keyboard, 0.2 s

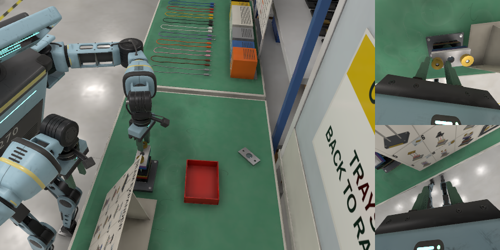R -304 795 555, 0 100 0, -34 0 -94, 44. L -130 884 775, -1 100 -1, -42 -1 -91, 37. Base. Camera 1041, 3 71 71, 100 -4 0

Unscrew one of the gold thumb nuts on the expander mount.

L> e24
